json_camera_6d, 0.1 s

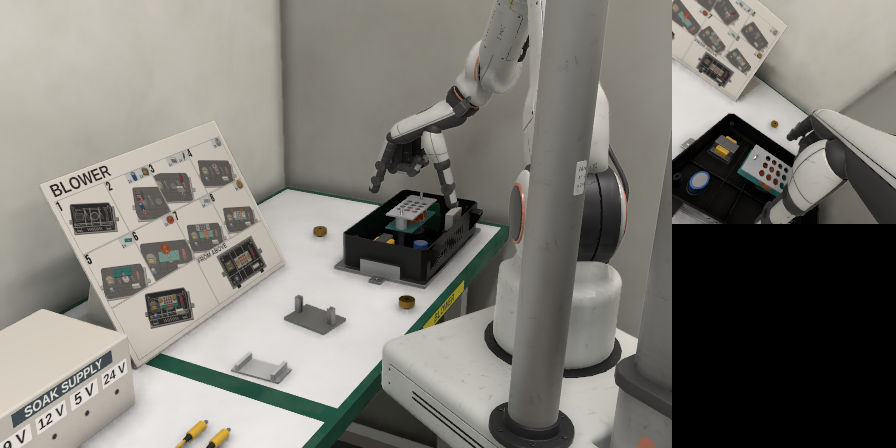R 149 -62 1548, -2 93 38, -88 -19 43, 100, tips 21 -16 175, 22 148 176, 9 62 107, -14 57 94, -30 56 85. Camera 632, 0 -93 -37
{"arm": {"position": [0.149, -0.062, 1.548], "rotation": [-0.472, 0.323, -0.820, -0.881, -0.194, 0.431], "gripper": 0.100, "thumb": [0.021, -0.016, 0.175], "index": [0.022, 0.148, 0.176], "middle": [0.009, 0.062, 0.107], "ring": [-0.014, 0.057, 0.094], "little": [-0.030, 0.056, 0.085]}}

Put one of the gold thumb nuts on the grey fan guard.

{"arm": {"position": [0.149, -0.063, 1.548], "rotation": [-0.472, 0.324, -0.820, -0.881, -0.194, 0.431], "gripper": 0.094, "thumb": [0.021, -0.009, 0.177], "index": [0.022, 0.146, 0.177], "middle": [0.009, 0.062, 0.106], "ring": [-0.014, 0.057, 0.094], "little": [-0.030, 0.056, 0.085]}}
